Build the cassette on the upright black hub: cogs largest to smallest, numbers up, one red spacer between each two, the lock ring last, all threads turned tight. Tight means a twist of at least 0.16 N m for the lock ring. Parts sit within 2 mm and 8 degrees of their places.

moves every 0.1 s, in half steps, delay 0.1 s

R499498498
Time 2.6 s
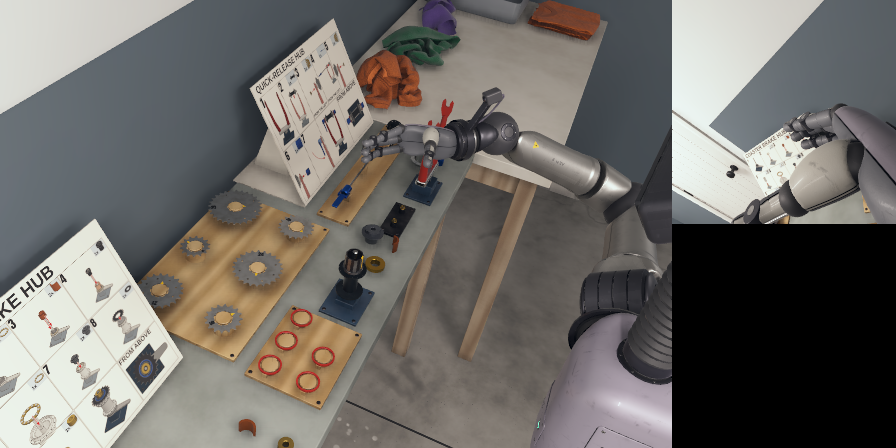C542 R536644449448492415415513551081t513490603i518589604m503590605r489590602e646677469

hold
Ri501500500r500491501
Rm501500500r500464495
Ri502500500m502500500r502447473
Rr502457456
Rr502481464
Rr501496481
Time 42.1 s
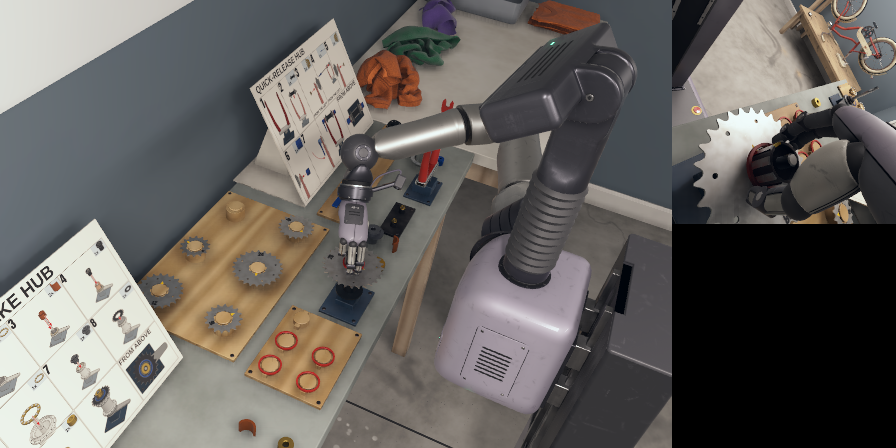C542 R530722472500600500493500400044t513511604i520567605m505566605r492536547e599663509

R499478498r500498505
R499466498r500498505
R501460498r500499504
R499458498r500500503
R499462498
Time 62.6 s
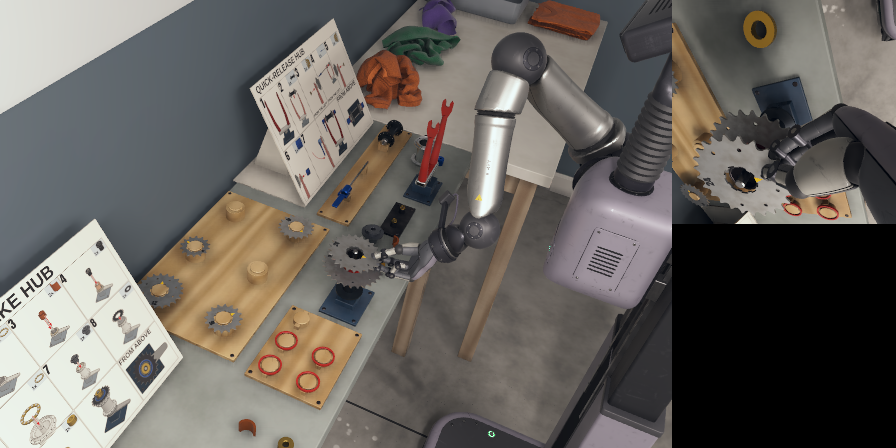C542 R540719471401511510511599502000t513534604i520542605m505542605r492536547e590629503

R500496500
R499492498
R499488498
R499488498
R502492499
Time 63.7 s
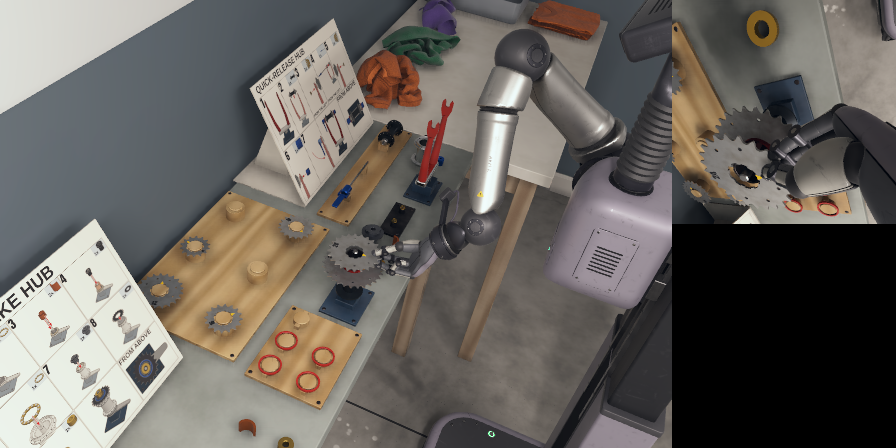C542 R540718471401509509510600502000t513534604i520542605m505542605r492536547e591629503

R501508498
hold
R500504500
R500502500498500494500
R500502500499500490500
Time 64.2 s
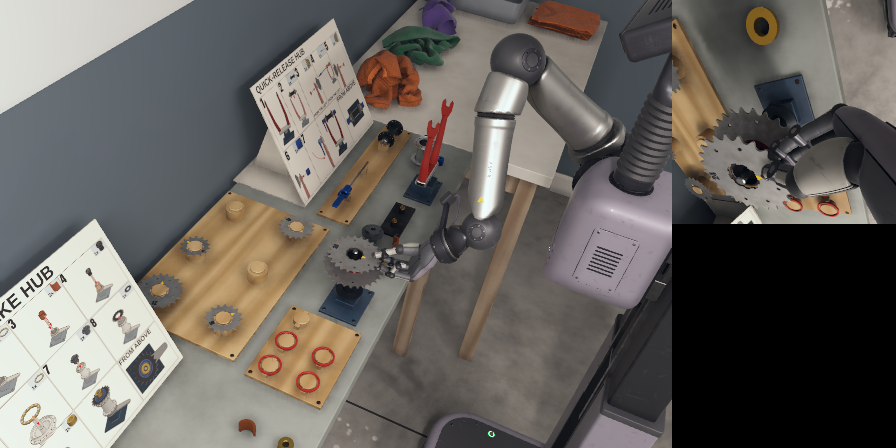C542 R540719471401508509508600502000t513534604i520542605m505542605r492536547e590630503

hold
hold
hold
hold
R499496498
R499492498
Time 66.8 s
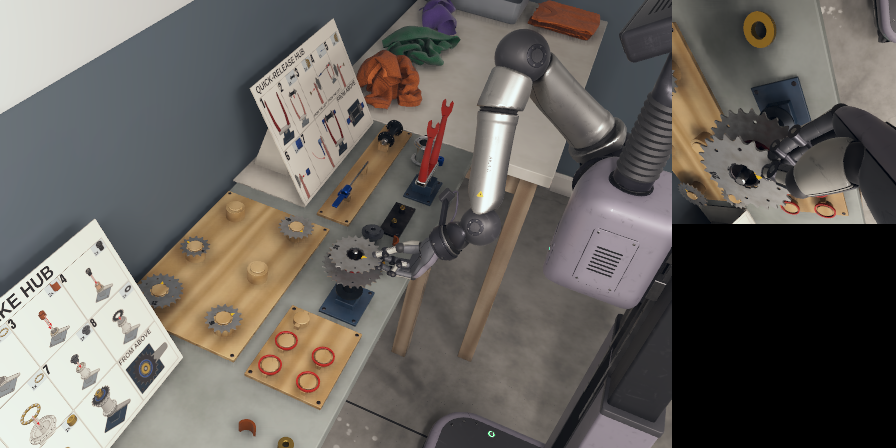C542 R541718471401512509512599501000t513534604i520542605m505542605r492536547e591628503

R500504500
R499504498e495508506
hold
hold
hold
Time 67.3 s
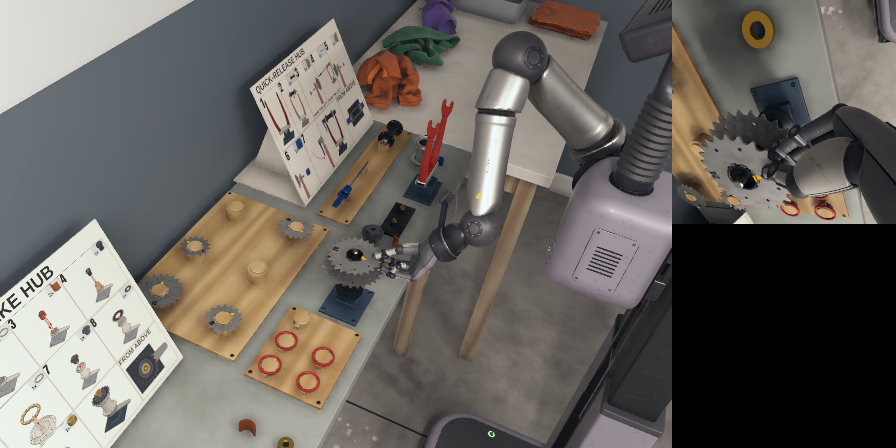C542 R540719471401512509513599501000t513534604i520542605m505542605r492536547e590629504

R502500499500500500500t503525487i497487494m500490495
Rt501509497i499495498m500497498
Rt500499500i501500500m501501500
Rt501498500i503501500m501503500
Rt500497500i501504500m500504500
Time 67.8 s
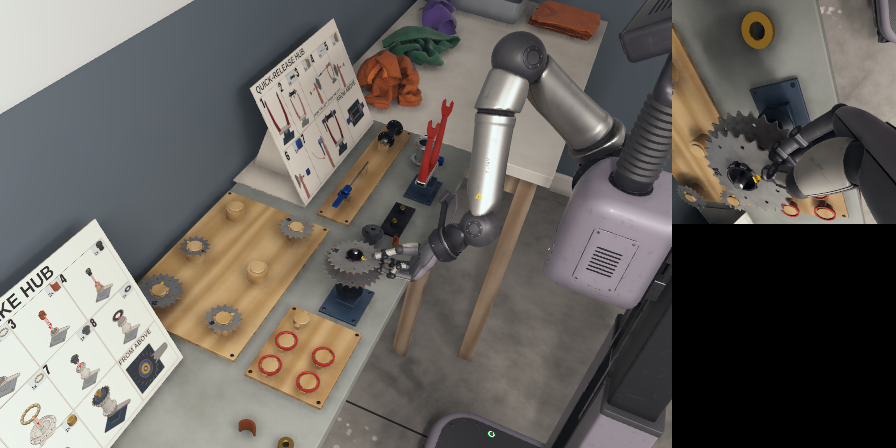C542 R541719471401512509513599501000t512532605i519544606m504543605r492536547e590629504

Rt500497499i500505500m500504500
Rt500497500i500505500m501507500r500499504
Rt500498500m501506500
Rm501506500r500499504
R500498500m501505501r500499504
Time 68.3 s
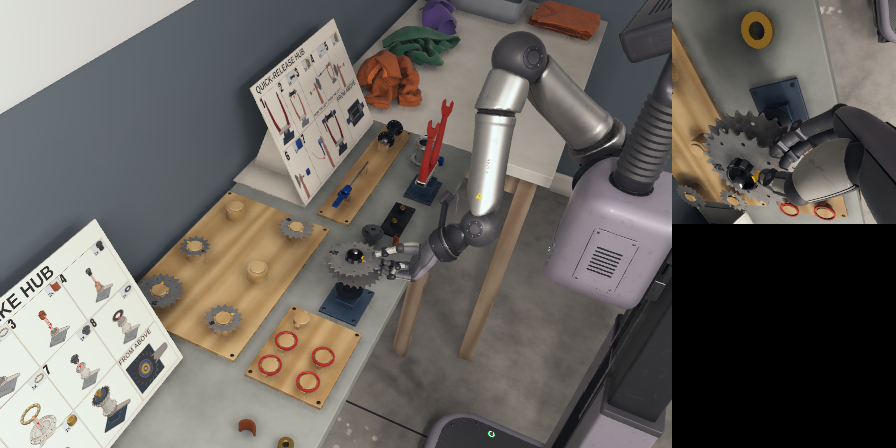C542 R541719471401512509513599501008t512528604i520550606m505549604r492535550e590629504

Rm501504501r500499504
R498498501m501504501r500499503
R498498501
Rm501503501
Rr500500501
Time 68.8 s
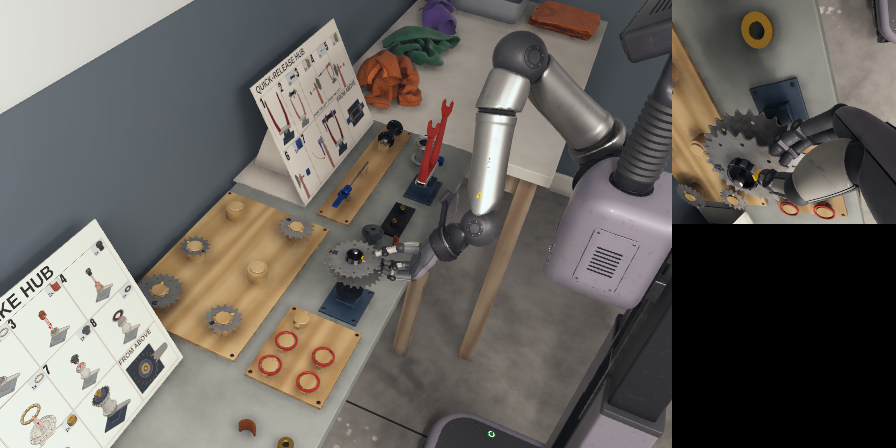C542 R541719471401513508513599501010t512528604i520550606m506551605r492534555e591629504

hold
Rm500502501
hold
R500500500499500498500m500501501
R498498501499500484500i500499499
R498498501498500467500m500500501
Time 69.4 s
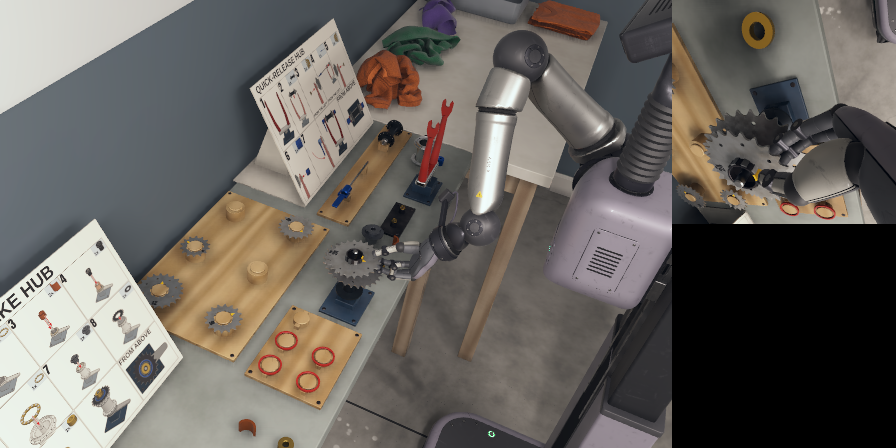C542 R541719471402515509515599501010t512528604i520550605m506551606r492534556e591628505

R496496499497500457500
R497496497496500453500e524476503
R497498497494500452500
R497498497494500452500
R501498498494500452500
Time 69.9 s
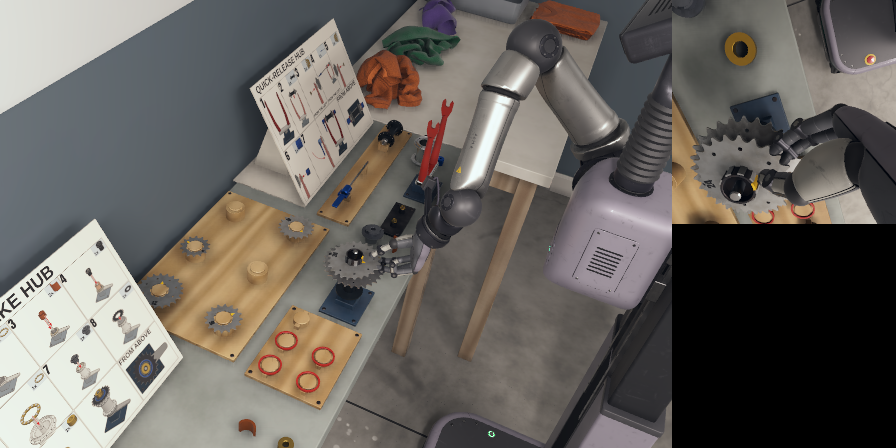C542 R540720471412547508547588498010t512528604i520550605m506551606r492534556e596624507

R510500497496500451500i500500501m499500500
R514502498495500449500
R511502497495498449500
R508502498495498449500m500500499
R506504498496498453500
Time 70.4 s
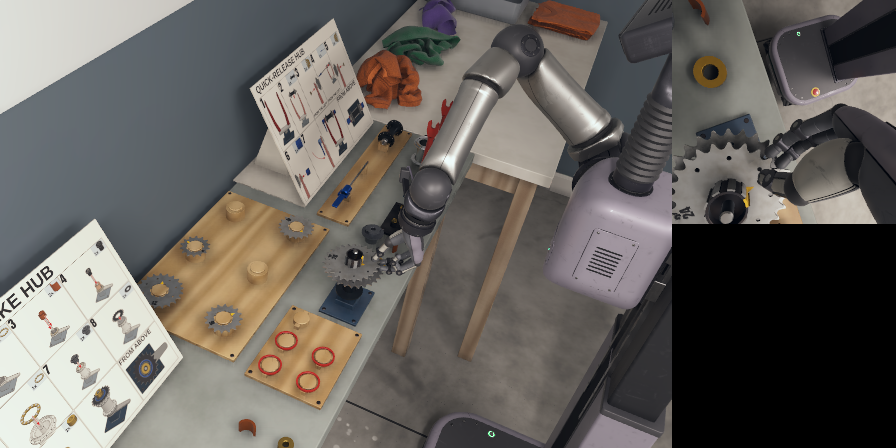C542 R543721471435576505576565495010t512528604i520550606m505551606r492534556e591633516

R504506499497500463500
R503506497499500475500
R510502497500500487500
R518496497i500501500
R524480497e510490512
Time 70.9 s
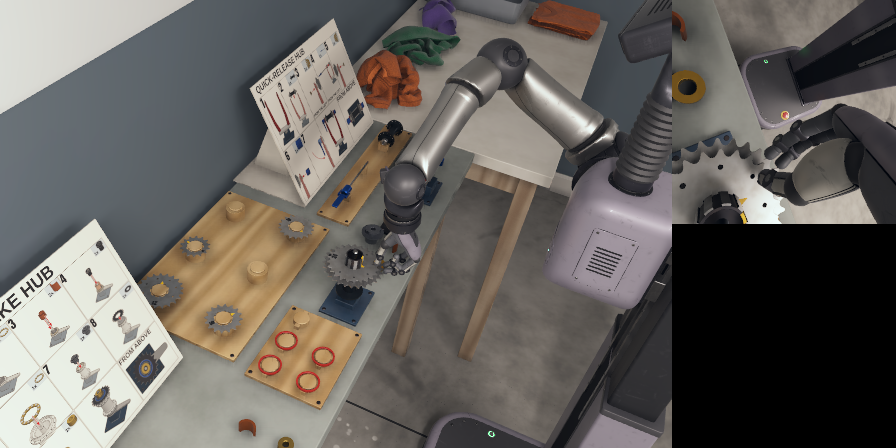C542 R545722471450587504586550495009t512528604i520550606m505551605r492534556e588638516

R527470498
R520472498
hold
hold
hold
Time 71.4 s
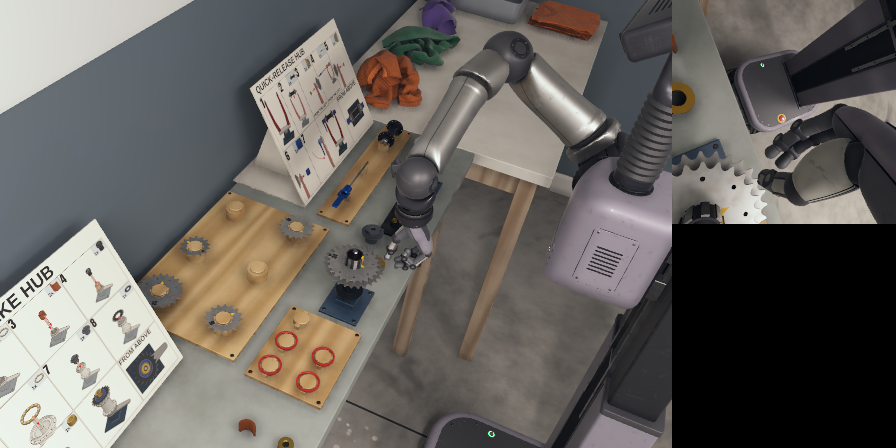C542 R548718470450586504586550495010t512528604i520550606m505551605r492534556e590636518

hold
R506480498
R512462498
R516448497
R516448497
R510462497
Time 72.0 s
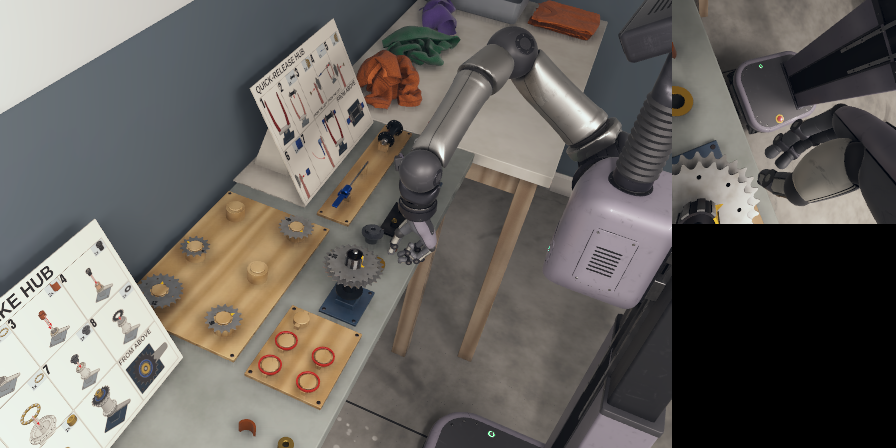C542 R550712470450586504586550495010t512528604i520550606m505551605r492534556e593632519

hold
hold
hold
hold
B500501500
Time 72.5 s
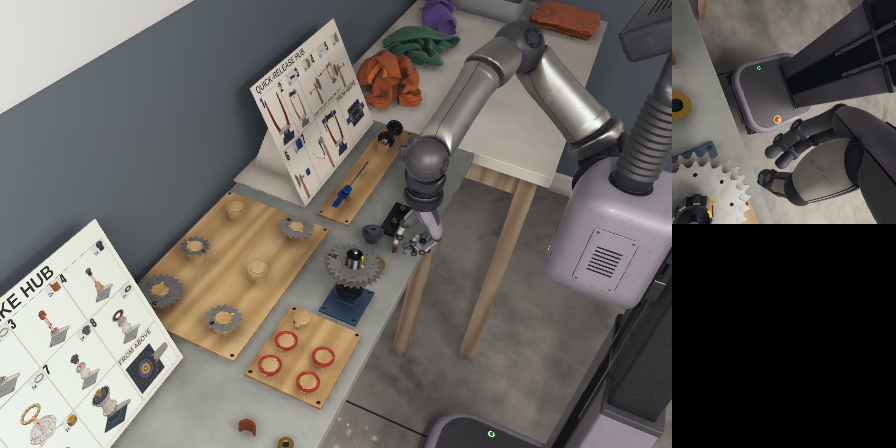C542 R551708470450586504586550495010t512528604i520550606m505551605r492534556e594631520

B503506500
B507516499
R499500496 B512529499
B516540499
B520549498
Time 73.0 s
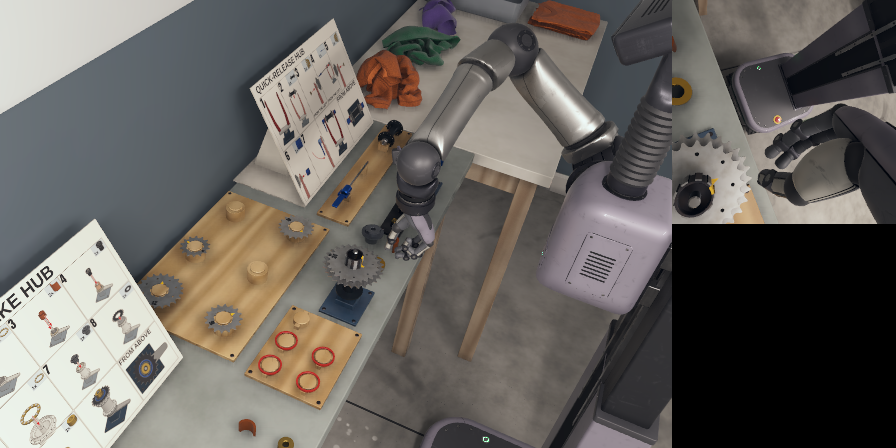C542 R543708463450586504586550494010t512528604i520550606m505551605r492534556e586631512

B523556498
B525560498
B525562498
B525561497
B523557497
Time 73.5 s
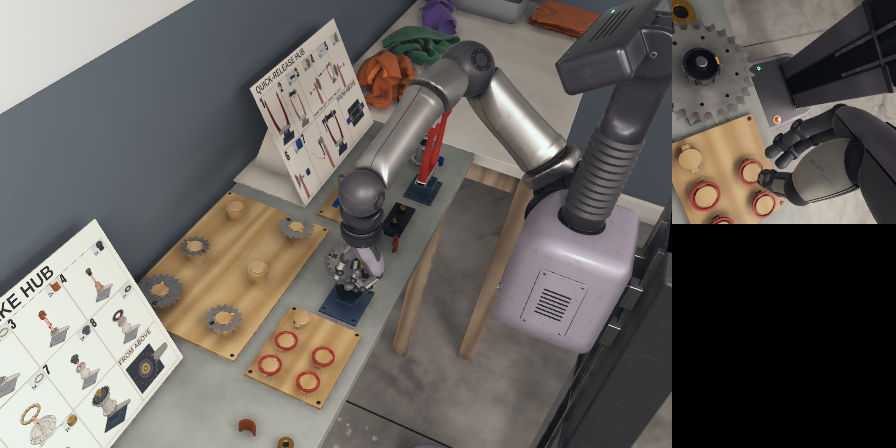C542 R518708441450587505586550494010t512528604i520550606m505551605r492534556e562631490

B521551498
B517543499
B514533499
B509522499
hold
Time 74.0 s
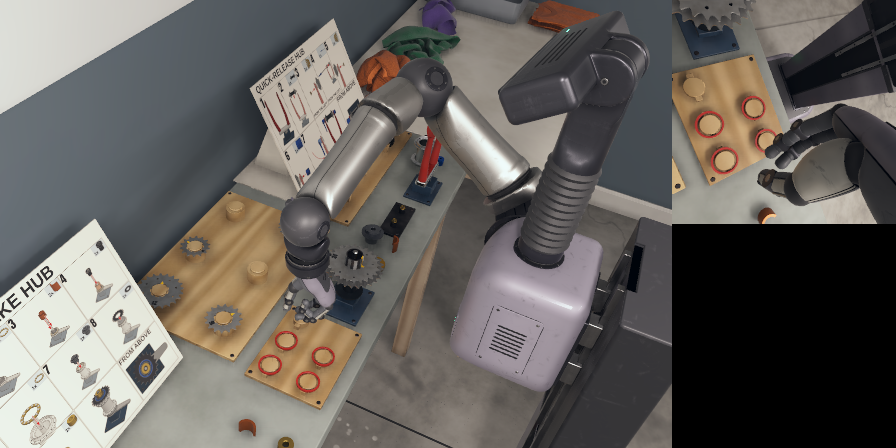C542 R501708426450587505586550493010t512528604i520550606m505551605r492534556e545631476

hold
hold
hold
hold
hold
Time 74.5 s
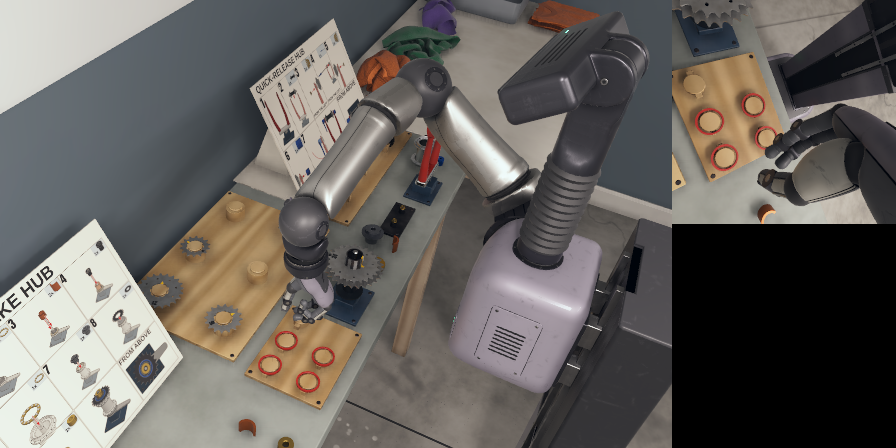C542 R501708427450586505586550493010t512528604i520550606m505551605r492534556e546631476

hold
hold
R510514505500496494500t500497500i500504500m500503500
R517530509498490488500t500488500i500512500m500512500
R528548517499482477500t500480500i500518500m500519500
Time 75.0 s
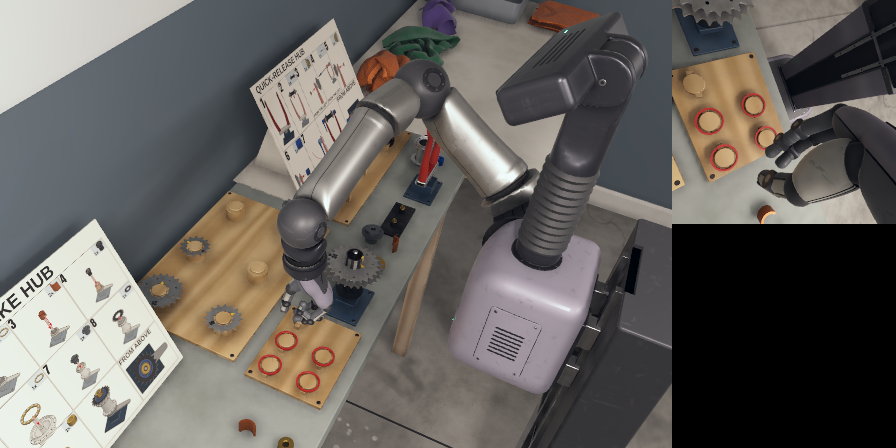C542 R502710427453588504588548495017t512524604i520554606m505555605r492534556e545632476

R535558521500478471500t500481500i500518500m500518500
R538562522500474466500t500488500
R538564522502472464500
R535564521504472463500
R535564519506472465500
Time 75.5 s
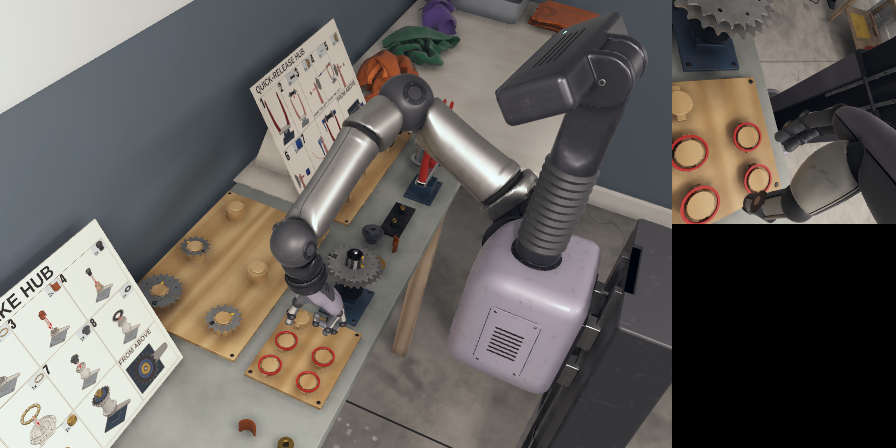C542 R511724432475597497596525512054t512506605i520572606m505572605r492534556e540642478

R535566519507472467500
R532568515507474469500
R527564513506478473500
R519556509506484479500
R512544505504490486500
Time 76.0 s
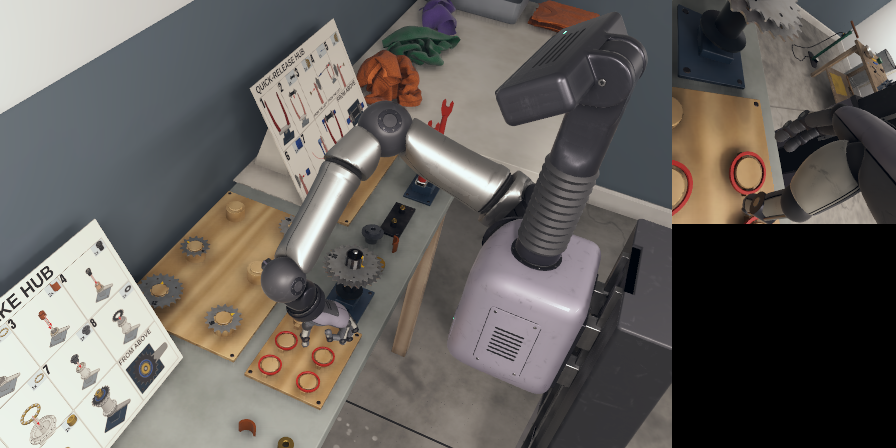C542 R518738435497600499595503530054t512506605i520572606m505572605r492534556e533652474

R507532502
R502518499
R502508499
hold
hold
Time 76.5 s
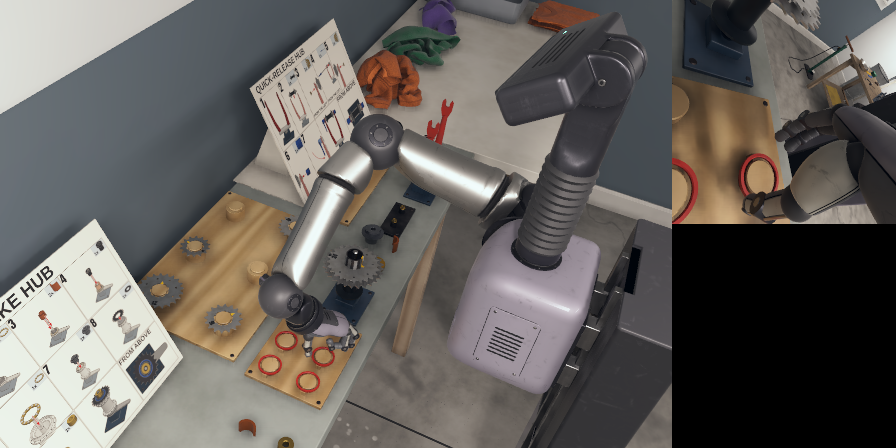C542 R518742436500600500595499532054t512506605i520572606m505572605r492534556e532655473

hold
R496502495
R493504490
R495510489
R496514493
R499516498
R500514500
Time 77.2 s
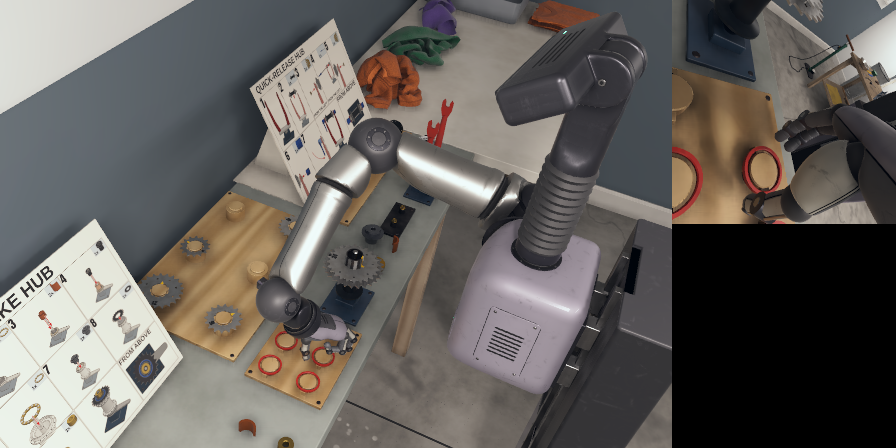C542 R517744435500600500595500532054t512506605i520572606m505572605r492534556e531657471

R502510499
hold
R501502498
hold
hold
Rt500509500i500492500m500492500
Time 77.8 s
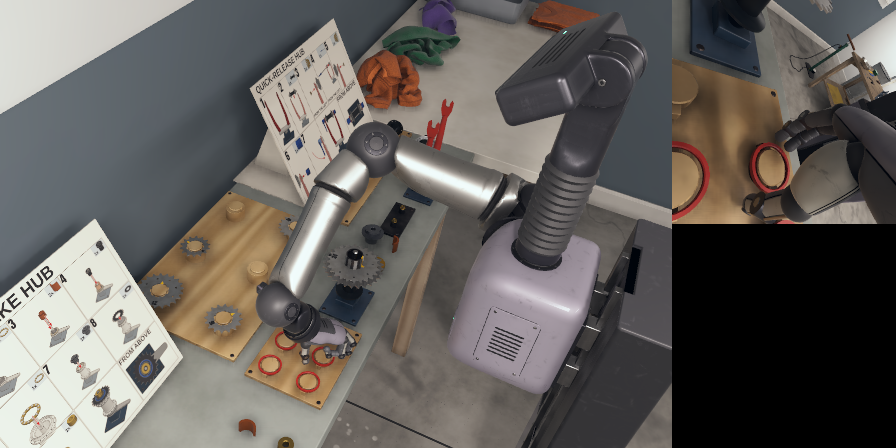C542 R517746435500600500595500532054t512506605i520572606m505572605r492534556e530658471

Rt500503500i500499500m500499500
Rt501508500i500498500m500497500r500500498
Rt500504500i500495500m500495500r500499500
Rt500504500i500496500m500495500r500500501
Rt500503500i500495500m500495500r500500501
